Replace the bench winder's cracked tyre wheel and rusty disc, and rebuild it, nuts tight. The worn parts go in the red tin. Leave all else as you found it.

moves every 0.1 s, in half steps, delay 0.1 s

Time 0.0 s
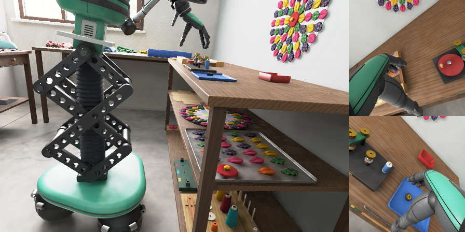C518 R521496509500600500598501522096t515488623i521606624m504606625r487607622l472604602e510456418 L509465607500600500402500478096t515512623i521394624m504394625r487393622l472396602e423473609

hold
B502503499
B508511496
R501500502 B516522492
L504506509 B523532488
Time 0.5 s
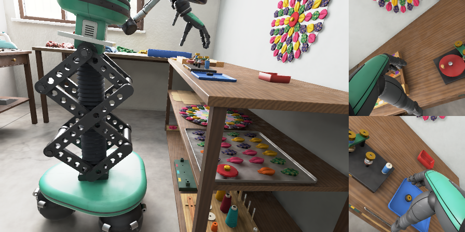C518 R522496510500600500598500521096t515488623i521606624m504606625r487607622l472604602e511456420 L511464609501600501402501479096t515512623i521394624m504394625r487393622l472396602e424473611

B529540485
B534546482
B536549481
B536550481
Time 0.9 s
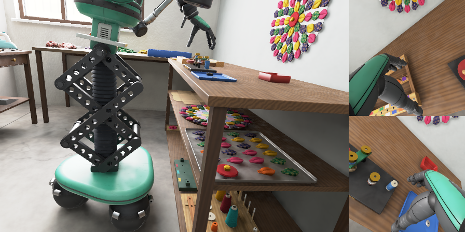C518 R533496527500600500599500516096t515488623i521606624m504606625r487607622l472604602e516456435 L527465626500600500401500484096t515512623i521394624m504394625r487393622l472396602e438473630

B535547482
B532543484
B526536486
B520528489
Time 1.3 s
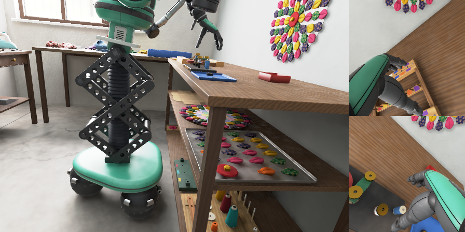C518 R545496544499600499599501511096t515488623i521606624m504606625r487607622l472604602e524456453 L544466643500600500401500489096t515512623i521394624m504394625r487393622l472396602e456473652

B513518493
hold
hold
hold
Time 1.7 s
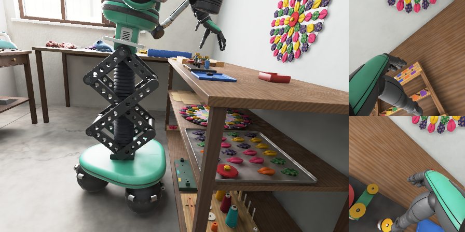C518 R549496549499600499600501509096t515488623i521606624m504606625r487607622l472604602e527456460 L550466648500600500400500491096t515512623i521394624m504394625r487393622l472396602e464473660

hold
hold
hold
hold
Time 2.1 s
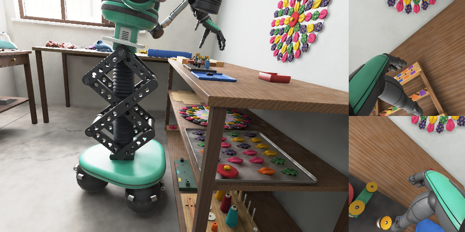C518 R549496548499600500600501509096t515488623i521606624m504606625r487607622l472604602e527456460 L550466647500600500400500491096t515512623i521394624m504394625r487393622l472396602e464473660

hold
hold
hold
hold
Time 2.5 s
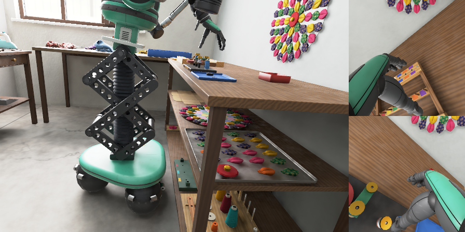C518 R549496548500600500600500509096t515488623i521606624m504606625r487607622l472604602e527456460 L550465647500600500400500491096t515512623i521394624m504394625r487393622l472396602e464473660

Rr500499500
Ri501500500m501500500r500480501l501492504
Ri502500500m502500500r501448487l503463506
Rr502437457l507439486
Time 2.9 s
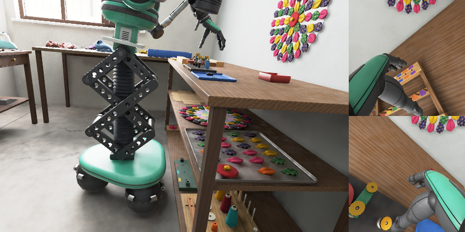C518 R549496548499600500600501509096t515488623i522605624m504606625r487595623l472600605e527456460 L550466647500600500400500491096t515512623i521394624m504394625r487393622l472396602e464473660

Ri502500500r502457447l506446460
Rr502485460l505472455
Rr501499486l501496473
Rr500500498l500500491
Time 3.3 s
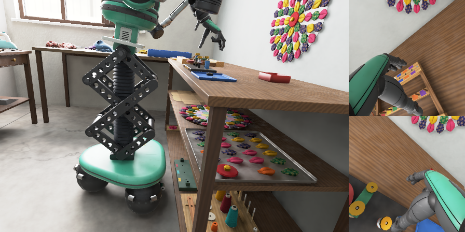C518 R549496548499600500600501509096t515488623i524605624m506606625r490540570l479538567e527456460 L550466647500600500400500491096t515512623i521394624m504394625r487393622l472396602e464473660

R497500499500504500500t500502501i500494501m500497500r500500497l500501495
R488504498500528500500t500508501i500489501m500492500
R476510500500556500500t500511501i500486501m500488500e516502552
R458520499500576500500t500512501i500488500m500488500e522480571
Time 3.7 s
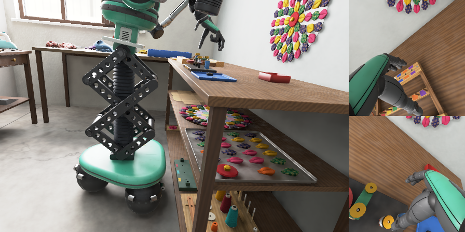C518 R547497548499600500600501495091t515493624i524597626m506601625r490540566l479539560e528456462 L550465647500600500400500491096t515512623i521394624m504394625r487393622l472396602e464473660

R442528497500586500500t500512500i500489500m500488500e525448583
R447530494500582500500t500512500i500489500m500488500e521434578
R467528495498570501500t500512500i500489500m500488500e511444565
R485518496498546501500t500512500i500488500m501488500e504470540
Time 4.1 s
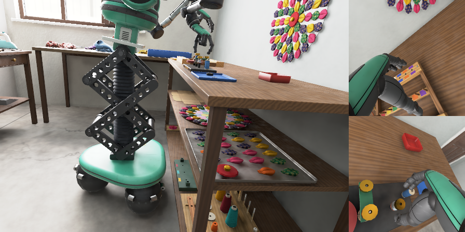C518 R537503547500600501580500440061t515508624i524582626m506585625r490540566l479539560e533448477 L550466647500600500400500491096t515512623i521394624m504394625r487393622l472396602e464473660

R495506498498520501500t500511500i500493500m501488500e501488517
Rt500510500i500494500m500495500
Rt500502500m500495500
Rt500503500m500497500
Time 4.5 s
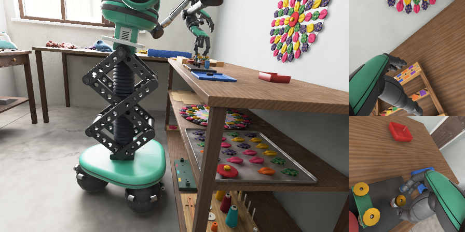C518 R536504546500600500570500429037t515521625i524572626m506574625r490540566l479539560e533444483 L550465647500600500400500491096t515512623i521394624m504394625r487393622l472396602e464473660

Rt500502499i500497499
R500504500500508500500t499500500i500498500m500499500
R499510503500520500500t500503500i500498500m500498500e501498517
R499516503501526502500t501517496i499492498m499492497r500501498l500500498e501496522
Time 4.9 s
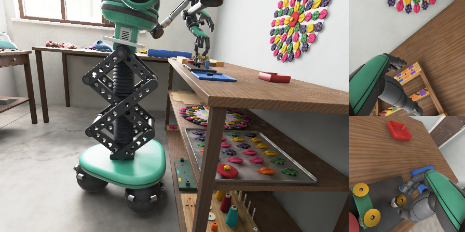C518 R536505546500600500567500426033t515522624i524569625m507571625r490540566l479539560e533444483 L550466647500600500400500491096t515512623i521394624m504394625r487393622l472396602e464473660

R501520502500528500500t500503500i500501500m500499500r500501500l501500500e500496520
R500516500500520500500i500502500e499498513
Rt500494502i500504501r500500501l500500501e500498504
R499502498500502500500t500497501
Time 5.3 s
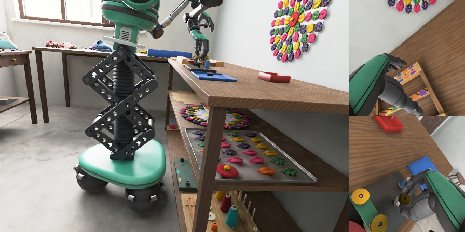C518 R536509547500600500553500416028t515526624i524569625m506569625r490541566l479539560e533443487 L550466647500600500400500491096t515512623i521394624m504394625r487393622l472396602e464473660

Rt500501500m500499500
Rt500507500i500495500m500495500
hold
Ri500495500m500495500
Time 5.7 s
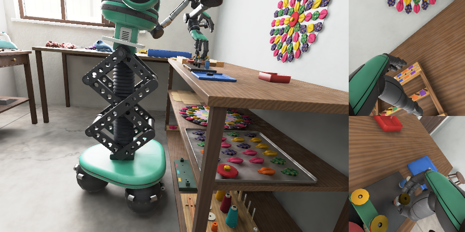C518 R536509547500600500553500415024t515528625i523567625m506567625r490540566l478539560e533443487 L550466647500600500400500491096t515512623i521394624m504394625r487393622l472396602e464473660

Rt500503499i500499499m500498499
Rt502525491i499488496m499488495r500500498l501500498
Rt505542479i497479492m499480490r500500497
Rt508550469i496475489m499475486l501500497
Rr500500497
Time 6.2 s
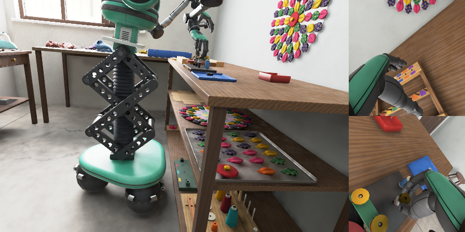C518 R536509547500600500553500415018t515531624i524564625m506565625r490540564l479539558e533444487 L550466647500600500400500491096t515512623i521394624m504394625r487393622l472396602e464473660

Rt507548470i498475489r500500497l501500497
Rt504546472i501473489m503478489r500500497
Rt500544474i499474489m504480490r500500497l500500498
R503496497500490500500t500539478i489485494m503483492r500500497l500500498e500484496
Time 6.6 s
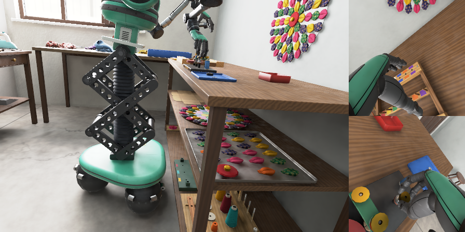C518 R535509547500600500553500415011t519534623i532559623m504562624r490540561l480539555e533444487 L549465648500600500400500491096t515512623i521394624m504394625r487393622l472396602e464473660

R506498498500476500500t498532484i489487495m500484493l500500498e500464491
R506498498502468499500t499525489i489489496m499487495r500501497l500501498
R501498497502466499500t502520493i494491497m498491497l500501498e499474483
R500498496500466500500t503517494i496492497m500492497
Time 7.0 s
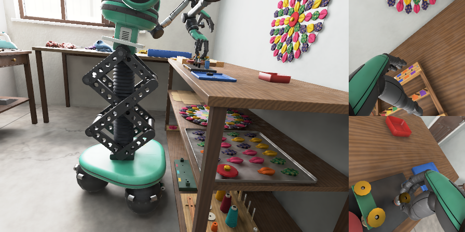C518 R536509547500600500567500426016t513532624i526563625m506564625r491541557l479540552e533439486 L550466647500600500400500491096t515512623i521394624m504394625r487393622l472396602e464473660

R498498496500466500500t503518494r499501499l500501499
R498498496500476500500t502521493i497489497m501491497
R501498497500490500500t502529488i496484495m500487495r499502500
Rt503537482i495480492m500484493r500502500l500501500
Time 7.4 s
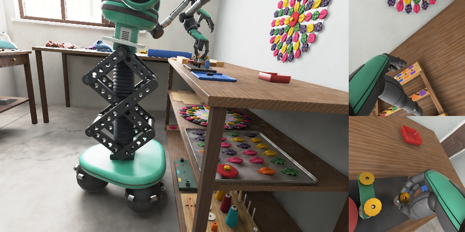C518 R535509546500600500581500441017t516531624i525564625m506563624r490542556l478541551e533436483 L550466647500600500400500491096t515512623i521394624m504394625r487393622l472396602e464473660

Rt502536483m500485493
R499498498500498500500t502532486i496483493m500487494
R502498499500472500500t501515495i499492498m500494498
R503498501500434500500t500501500i501499500m500499500r500499500l500499500e494470457
R503498501502412499500t500501500
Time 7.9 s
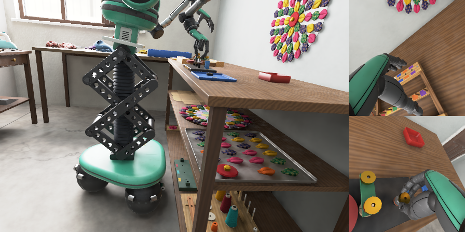C518 R536509547500600500586500448017t516531624i524564625m505562624r490543556l478542551e533435481 L550466647500600500400500491096t515512623i521394624m504394625r487393622l472396602e464473660

R503498503502408499500t500501500i499500500m501500500e484468422
R501498502500434500500t500501500i499501500m501501500
R499498503499472498500t501500499i500503500m500502500
Rt500494499i500508500m500508500r500499502l501500501
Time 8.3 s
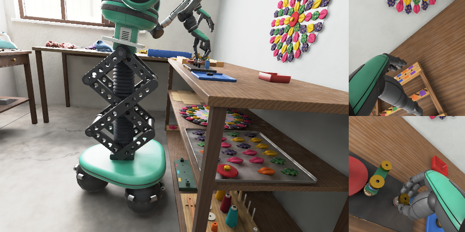C518 R536509546500600500600500505021t516528625i525565626m505563625r490542556l478541551e530428468 L550465647500600500400500491096t515512623i521394624m504394625r487393622l472396602e464473660

Rt500493499m501509500l501499504
Ri499504500m501508500r500499506l500499503
R499500498501500502500t499498500m501502500r500499504l500499505
Rm500499500
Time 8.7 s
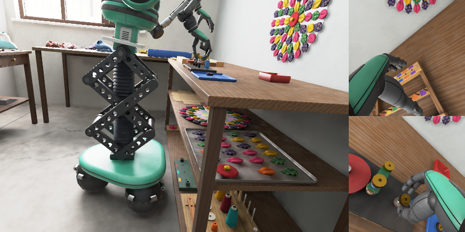C518 R536509547500600500600500508036t516522624i524572626m506573625r490541559l478540554e530428467 L550466648500600500400500491096t515512623i521394624m504394625r487393622l472396602e464473660

R500500500500500500500t500501500r500500502l501499504
Rr500500502
Rr500500502
Rr500500502l500500501
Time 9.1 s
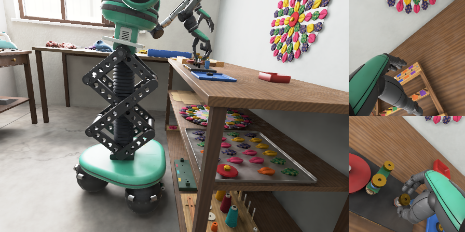C518 R536509547500600500600500508035t515522624i524572626m506572625r490540563l479539558e530428467 L550466647500600500400500491096t515512623i521394624m504394625r487393622l472396602e464473660

R511500491r500500502
R527500482
R531498482
R531498486t499503500
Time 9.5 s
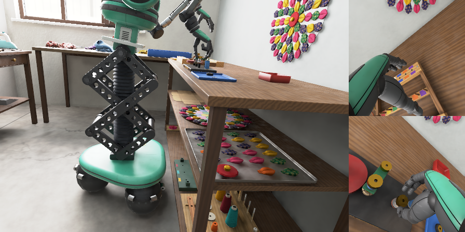C518 R538509545500600500600500508037t516519624i524572625m506572625r490540565l478539559e529428465 L550466647500600500400500491096t515512623i521394624m504394625r487393622l472396602e464473660

R531500495t499507500
R531500506t500510500
R523500518t503511500e505496515
R514498527t505510499e507498527
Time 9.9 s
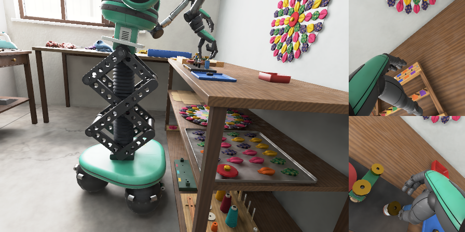C518 R544509543500600500600500508039t511518625i524572625m506572625r490540566l478539559e528429462 L550465647500600500400500491096t515512623i521394624m504394625r487393622l472396602e464473660

R503498532t507506499e509502531
R491500530t507502500e508502529
R482500523t506497501
R475500513t502495501
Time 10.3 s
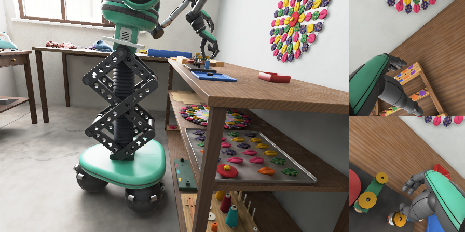C518 R546509549500600500600500508028t515529623i524572625m506572625r490540566l478539559e530428467 L550466647500600500400500491096t515512623i521394624m504394625r487393622l472396602e464473660

R472500501t500494501
R474500491t498493501
R479500483t496493501
R485500476t495492501
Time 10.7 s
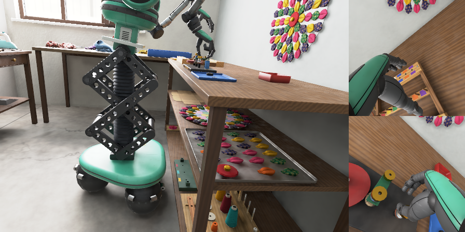C518 R541509551500600500600500508030t519527624i524572625m506572625r490540566l478539559e530429470 L550466648500600500400500491096t515512623i521394624m504394625r487393622l472396602e464473660

R496500471t493494500
R509500470t492497500
R519500474t493501499e492490475
R528498484t495504499
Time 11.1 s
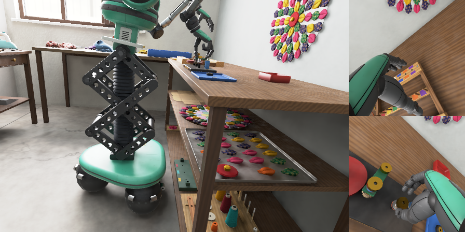C518 R539509545500600500600500508041t516516625i524572625m506572625r490540566l478539559e529429465 L549465647500600500400500491096t515512623i521394624m504394625r487393622l472396602e464473660

R529498496t498505499
R527498508t501506500
R519498518
R511498526t505506500
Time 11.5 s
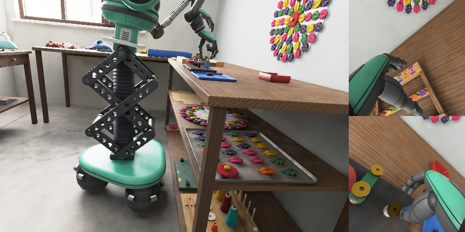C518 R545509544500600500600500508038t509519624i524572625m506572625r490540566l478539559e528428462 L550465647500600500400500491096t515512623i521394624m504394625r487393622l472396602e464473660

R501500528t507503500
R490500528t509501500
R480500524t509497501
R471502515t507495501
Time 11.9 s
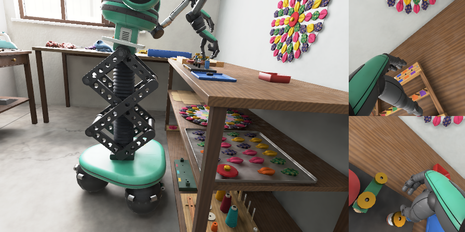C518 R546508549500600500600500508028t512528623i524572625m506572625r490540566l478539559e530428467 L550466647500600500400500491096t515512623i521394624m504394625r487393622l472396602e464473660

R468502503t505493502
R471502493t502492502e499492503
R477502482t498491501e496492491
R483500477t496493501
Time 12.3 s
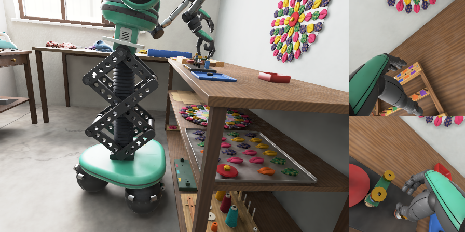C518 R541508550500600500600500508031t521525624i524572625m506572625r490540566l478539559e530428470 L550466648500600500400500491096t515512623i521394624m504394625r487393622l472396602e464473660

R495500474t495496500
R508500473t493499500
R516500478t494502499
R524498485t494506499
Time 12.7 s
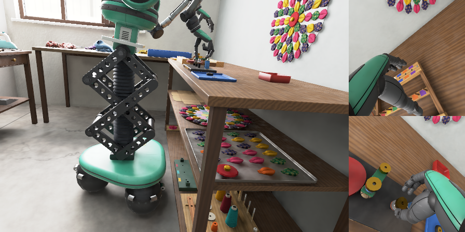C518 R539509545500600500600500508042t518515625i524572625m506572625r490540566l478539559e529428465 L550466647500600500400500491096t515512623i521394624m504394625r487393622l472396602e464473660

R529498496t496508499
R529498507t499510499
R523500518t502510499
R514500527t505510499
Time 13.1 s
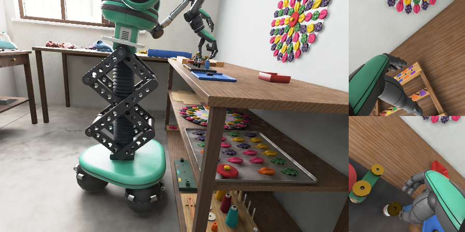C518 R544508544500600500600500508040t509517624i524572625m506572625r490540566l478539559e528428462 L550465647500600500400500491096t515512623i521394624m504394625r487393622l472396602e464473660

R502498530t507507500e508498529
R491498530t508503501e507494532
R482500523t508499501
R474500516t506495501
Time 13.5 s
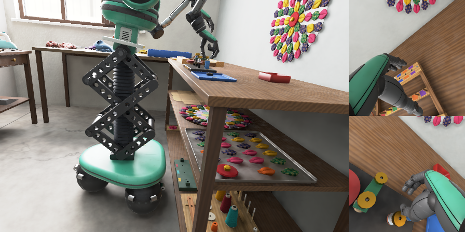C518 R546508549500600500600500508027t513530623i524572625m506572625r490540566l478539559e530428467 L550466647500600500400500491096t515512623i521394624m504394625r487393622l472396602e464473660

R471500504t503495501
R473500492t500493501
R472500481t498494501
R467500475t496493501
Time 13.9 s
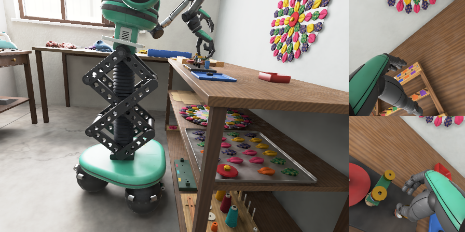C518 R541508550500600500600500508030t520527624i524572625m506572625r490540566l478539559e530428470 L550466648500600500400500491096t515512623i521394624m504394625r487393622l472396602e464473660

R475498478t494494501
Rt496498500
Rt498501499
hold
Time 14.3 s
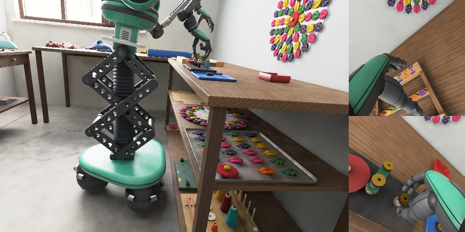C518 R536508546500600500600500508037t516520625i524572625m506572625r490540566l478539559e530428467 L550465647500600500400500491096t515512623i521394624m504394625r487393622l472396602e464473660

R498500501t500502500
hold
R505500496
R521500489
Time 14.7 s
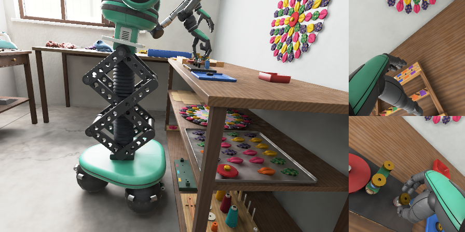C518 R536508547500600500600500508035t515522624i524572625m506572625r490540566l478539559e530428467 L550466647500600500400500491096t515512623i521394624m504394625r487393622l472396602e464473660

R532500484e492492477
R532498484
R531498491
R531498502t501508499
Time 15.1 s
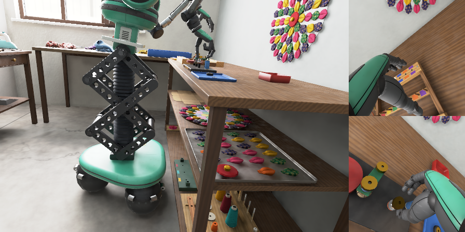C518 R540508544500600500600501508040t514516625i524572625m506572625r490540566l478539559e528427463 L550465647500600500400500491096t515512623i521394624m504394625r487393622l472396602e464473660

R528498514t502509499
R519498524t505510499
R508498529t507508499
R496500530t508504499
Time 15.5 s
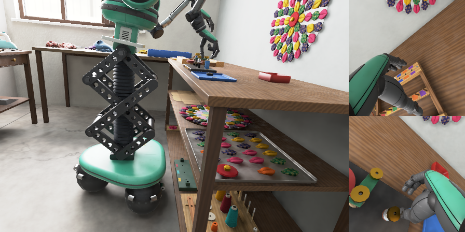C518 R546508545500600500600500508033t510524624i524572625m506572625r490540566l478539559e529428464 L550465647500600500400500491096t515512623i521394624m504394625r487393622l472396602e464473660

R485500526t507499500
R477500518t504497500
R475500507t501496501e503498516
R474500496t499495501e501494502
